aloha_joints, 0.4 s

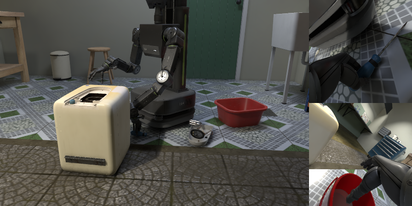R joints -6 21 -12 126 -2 -62 25, 479 -200 360, 34 0 -94, 94 -1 34, 81, tips 13 -10 103, 18 89 104, 3 90 105, -11 90 102, -24 88 86. L joints 28 17 -69 48 66 -61 -123, 357 150 31, 21 15 -97, 80 54 26, 25, tips 16 -20 104, 13 -58 105, 3 -57 105, -10 -54 102, -23 -54 92. Torso joints 228. Base. Camera 1247 1460 779, -59 -74 -31, -78 62 0
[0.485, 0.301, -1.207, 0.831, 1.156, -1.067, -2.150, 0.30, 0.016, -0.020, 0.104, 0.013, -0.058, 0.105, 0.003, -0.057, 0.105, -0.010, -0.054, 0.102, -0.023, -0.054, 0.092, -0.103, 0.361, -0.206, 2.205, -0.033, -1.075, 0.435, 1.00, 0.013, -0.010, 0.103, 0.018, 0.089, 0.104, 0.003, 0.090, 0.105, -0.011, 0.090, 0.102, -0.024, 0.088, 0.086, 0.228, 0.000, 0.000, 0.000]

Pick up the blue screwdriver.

[0.494, 0.517, -1.198, 1.318, 1.119, -1.237, -1.889, 0.12, 0.017, -0.061, 0.082, 0.017, -0.030, 0.094, 0.004, -0.044, 0.100, -0.010, -0.050, 0.101, -0.023, -0.054, 0.092, -0.103, 0.361, -0.206, 2.205, -0.033, -1.075, 0.435, 1.00, 0.013, -0.010, 0.103, 0.018, 0.089, 0.104, 0.003, 0.090, 0.105, -0.011, 0.090, 0.102, -0.024, 0.088, 0.086, 0.228, 0.000, 0.000, 0.000]
